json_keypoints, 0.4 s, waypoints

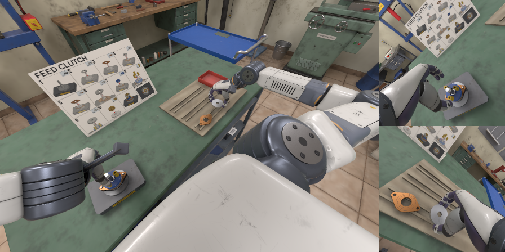R 344 -552 68, 1 1 -100, 100 0 1, 51, tips 14 12 124, 24 79 125, 6 78 125, -10 43 56, -22 42 51. L 399 -7 130, 2 0 -100, -98 18 -2, 66, tips 15 -6 124, 24 -87 125, 7 -87 125, -10 -40 66, -21 -39 59. Base. Camera 99 -57 550, 41 -47 -78, -75 -66 0
{"right": {"points": [343.2, -552.3, 187.9, 308.5, -551.4, 67.6, 379.7, -551.7, 68.1], "thumb": [14.5, 12.4, 124.4], "index": [23.6, 79.0, 125.3], "middle": [6.0, 78.2, 125.4], "ring": [-10.0, 43.0, 55.9], "little": [-21.7, 41.8, 51.3]}, "left": {"points": [396.9, -7.1, 249.5, 357.0, 0.7, 128.8, 441.2, -14.8, 130.3], "thumb": [15.1, -6.4, 124.2], "index": [24.0, -87.0, 125.1], "middle": [6.5, -87.0, 125.3], "ring": [-9.6, -40.4, 65.7], "little": [-21.2, -39.1, 59.4]}, "base": [0.0, 0.0, 0.000]}

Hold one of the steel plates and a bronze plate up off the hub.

{"right": {"points": [339.6, -556.7, 186.6, 311.3, -556.7, 66.6, 367.5, -556.6, 66.5], "thumb": [16.5, 30.4, 121.4], "index": [22.6, 69.9, 124.3], "middle": [6.0, 68.4, 123.2], "ring": [-10.3, 42.4, 56.1], "little": [-21.1, 40.9, 52.1]}, "left": {"points": [397.3, -6.7, 249.5, 357.5, 1.1, 128.7, 441.7, -14.3, 130.3], "thumb": [15.2, -6.6, 124.1], "middle": [6.5, -87.4, 125.0], "ring": [-9.7, -40.4, 65.4], "little": [-21.6, -39.8, 58.8]}, "base": [0.0, 0.1, 0.000]}
